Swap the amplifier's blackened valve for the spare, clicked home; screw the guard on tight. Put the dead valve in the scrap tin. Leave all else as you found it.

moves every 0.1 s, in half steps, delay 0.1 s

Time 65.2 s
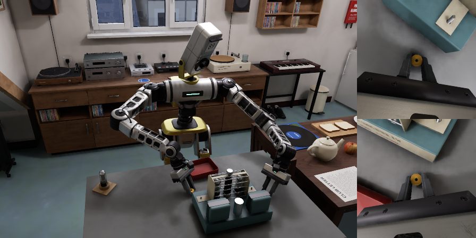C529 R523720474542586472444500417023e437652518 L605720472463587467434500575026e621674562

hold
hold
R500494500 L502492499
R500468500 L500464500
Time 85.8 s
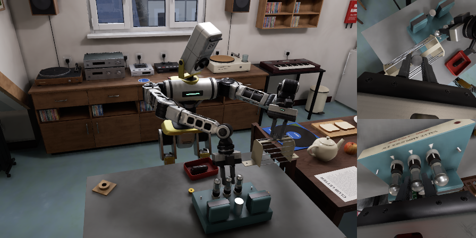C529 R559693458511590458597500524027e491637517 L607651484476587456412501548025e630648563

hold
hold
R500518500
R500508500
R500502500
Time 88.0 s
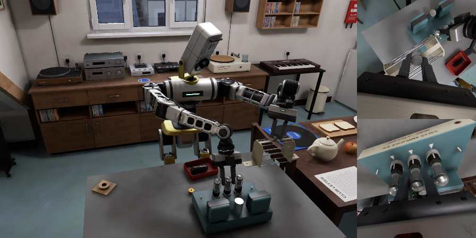C529 R559693458510590458597500524032e491637516 L607652483476587456412500548025e630648563

R501466502
R499438502502502501500
R493426504507512502500
R483432507511526501500
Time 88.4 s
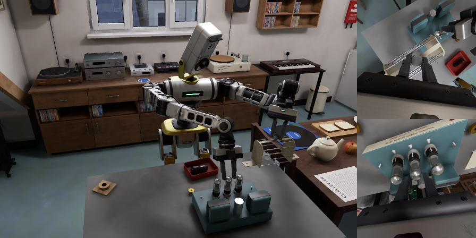C529 R559684459509591459597500522032e491634517 L607652483476587456412500548025e630648563

R473458514519546501500
R462486520525564499500
R454502528528570496500
R451508531529572493518
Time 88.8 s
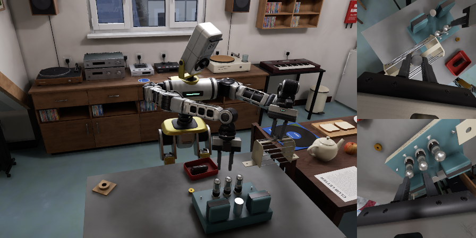C529 R552677462496596473599499484032e497630520 L607652483476587456412500548025e630648563

R454510526528574490500
R460512520525574486500 L495498497
R467514510524574483500 L471498486
R471516502521574479500 L444496473
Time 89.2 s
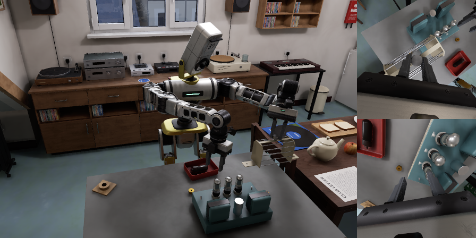C529 R543679467497600496575500434050e492631518 L606652483476587456412500548025e630648563

R468520505516572477500 L420496461
R464520513513572473500 L405494455
R461522516510574470500 L399494453
R461524516506574469500 L398492451
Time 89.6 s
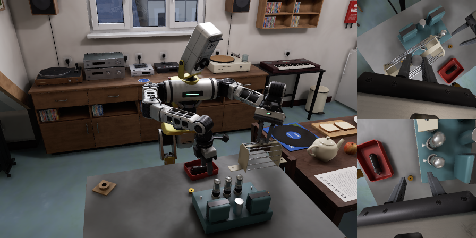C529 R536683469516599504529499404050e476634513 L588651473476587456412500548025e621646555

R463528517502574470500 L398494451
R463532517500572471500 L400498452
R463538515494572473500e395512527 L410510456
R467548514493566475500 L424526462
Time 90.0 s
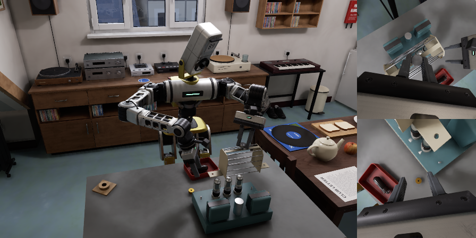C529 R527690472537592489474499403050e448639514 L566651463476587457412500548025e605641545

R476560511494548481500 L456552479
R485570506497530488500 L488572493
R495562504496514495500 L504572499
R501544502 L504560501
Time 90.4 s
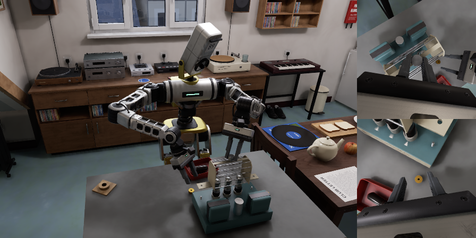C529 R523703474541587473445500417050e435644518 L558663458477587456412501548025e598645542

R498522501 L501548504
R500506500 L501538502
L501520502
hold
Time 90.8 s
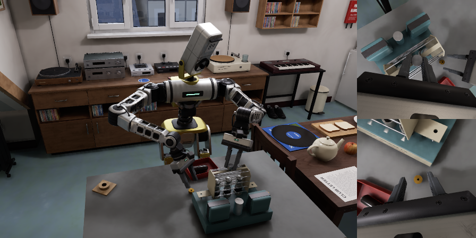C529 R523707474542586472444500417050e435647518 L558673459476587456412500548025e600652543

L500496500
hold
R500500500 L500498500
L500502500
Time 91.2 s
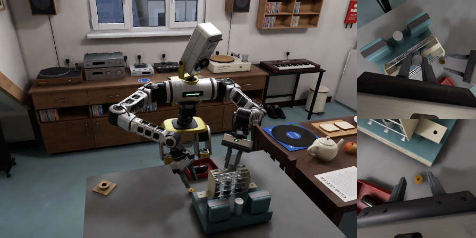C529 R523707474542586472444500417050e435647518 L558674459476587456412500548025e600652543

L500508500
L502510499
L500510500e496514501
L500510500e496514501
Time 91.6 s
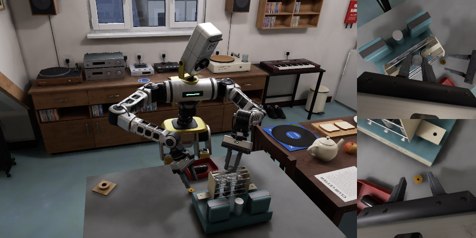C529 R523707474542586472444500417050e435647518 L559675458476587456412500548025e600653543

L500512500
L500510500
L501508502
L501508502
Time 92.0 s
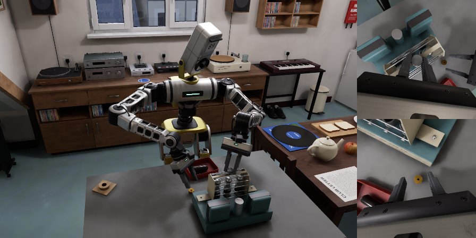C529 R523708474542586472444500417050e435646518 L558678458476587456412500548025e600656544

L500508500
hold
hold
L500500500500500500520
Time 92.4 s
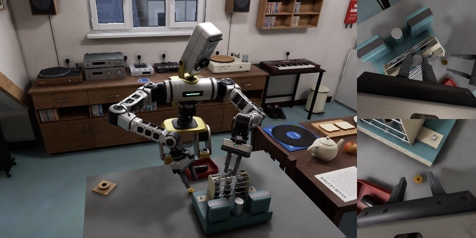C529 R523707474542586472444500417050e435646518 L559679458476587456412500548025e600657544

L500502500
hold
hold
hold
L501482502
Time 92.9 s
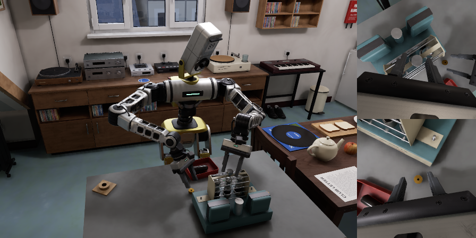C529 R523707474542586472444500417050e435646518 L559680458476587456412500548045e600657544

L502454501
L528450509500504500500
L564470519500510500505
L595492526500514500500
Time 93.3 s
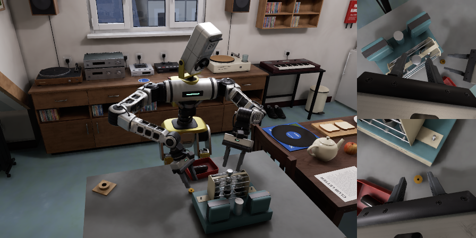C529 R523707474542586472444500417050e435646518 L561672459476587456413501549045e602653544

L605506530500516500500
L607514531502516499500
L607520531502516499500
L598536528501516502500
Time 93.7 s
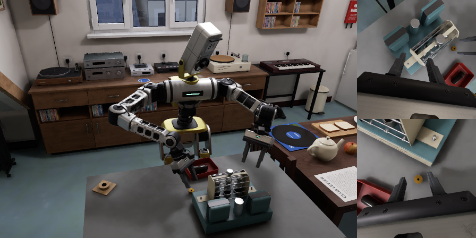C529 R523707474542586472444500417050e435646518 L583672466471587459419501559050e615655551

L585558525500516500500
L561580517500516500500
L538596510500514500500
L523596506500512500500
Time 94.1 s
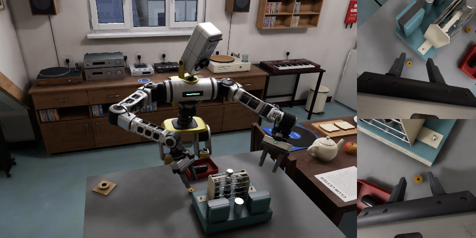C529 R523707474542586472444500417050e435646518 L601684471466587463427500568050e624660559

L516588506502512499500
L509572503500510500500
L505554503500506500500
L504530501
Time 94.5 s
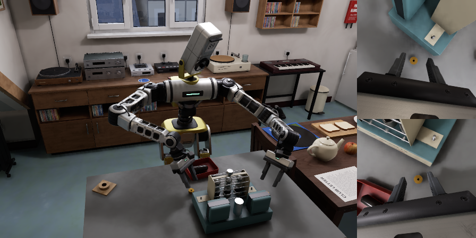C529 R523707474542586472444500417050e435646518 L605703472463587467433500575050e624668562

L502512499
hold
hold
R500504500500500500494 L501502502500500500494
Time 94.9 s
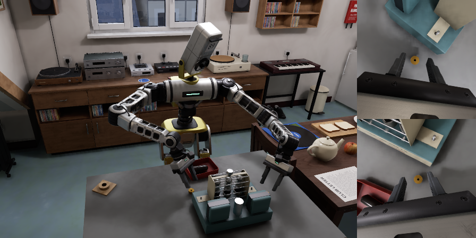C529 R523707474542586472444500417050e435646518 L605708472463587467434500575050e623669562

R500520500 L501520502
R500538500 L502538499
R500544500 L501544498
R498540501500500500496 L500538500500500500496
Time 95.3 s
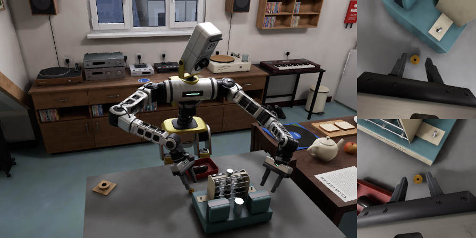C529 R523712474542586472444500417044e436648518 L605712472463587467434500575044e623671562

R498532501 L498534501
R500528500 L500528500
R502516499 L500516500
R500506500500500500460 L500504500500500500460
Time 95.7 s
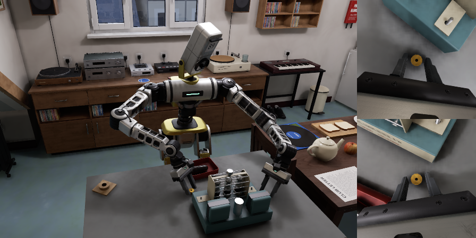C529 R523719474542587472444500417040e436652518 L605719472462587467434500575040e621673562

L500500500
hold
hold
R500494500 L500494500
R500470500 L500472500
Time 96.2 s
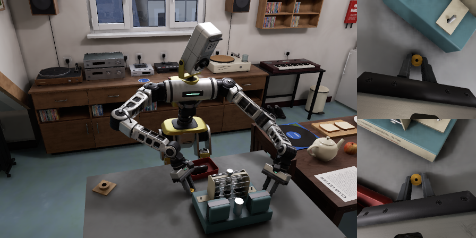C529 R523720474542586472444500417023e437653518 L605720472462587467434500575023e621674562

R500440500e494466500 L500446500e506488500
R500418500 L500424500
R502412493500494500500 L496416499500498500500
R512426471500474500500 L477424494500480500500
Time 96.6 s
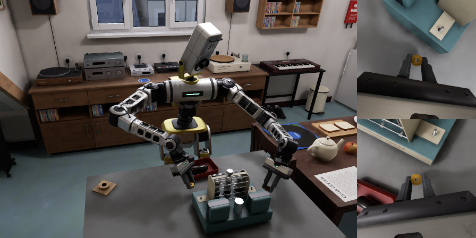C529 R522709474542586472444500417023e435647518 L605710472463587467434500575023e622671562

R520448448501456502500 L459442487500462500500
R526472438502446501500 L449468484500452500500
R528490438500444500500 L447488482500450500500
R523500443498450499500 L450500486500454500500
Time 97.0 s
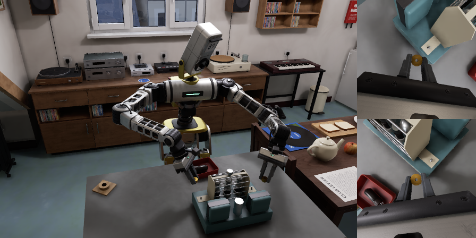C529 R526697464547587486470500405023e443645515 L598697470472587459418500557023e623668562

R517502453498458499500 L459502489498462501500
R515502458498464501500 L466502491499468502500
R512512469498472501500 L475512493501476502500
R506526484498484501500 L486524496500486500500
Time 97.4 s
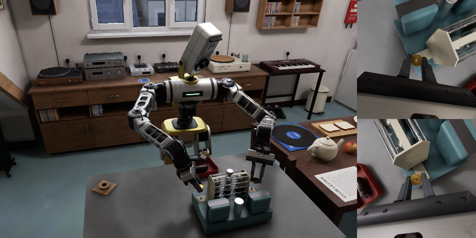C529 R531697454550587502503500400023e462648512 L589697467485586452405500530023e620669559

R500526492 L496524499
R499512496 L498512501
R499502498500500500500 L500502500500500500500
hold
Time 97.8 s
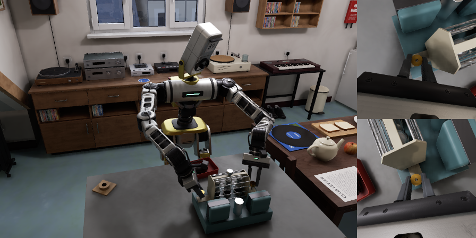C529 R532701452550587505510500401023e470650512 L587701467488586451403500524023e619671559

hold
R500502500 L500502500
R501504498 L500504500
R501506498 L500508500
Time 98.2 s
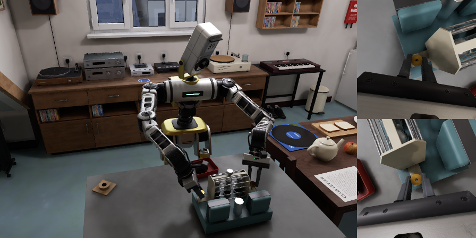C529 R532701451550587505510500401023e470651512 L587701467488587451403500524023e619671559

R500508500 L500508500
R498510501 L498508501
R498508501 L498508501
R500504500 L500508500
